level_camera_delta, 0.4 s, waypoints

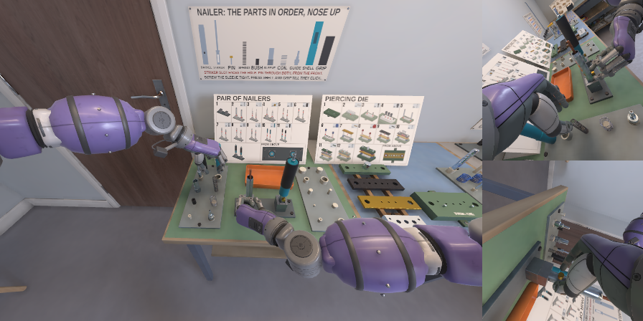R 26 437 295, 3 34 94, -100 0 3, 13, tips 15 27 124, 15 67 125, 6 44 74, -10 40 66. L -96 388 383, 5 100 3, -97 6 -23, 27, tips 15 -26 125, 24 -68 125, 6 -68 126, -10 -40 64. Base. Head 10 42. Camera 1295, 0 67 74, 100 0 0

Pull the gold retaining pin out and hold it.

R500499500500500500499t500500500i500500500m500499500r500500500 L500497501499500500500t500500500i500500500m500500500r500500502 B500500500 E500500
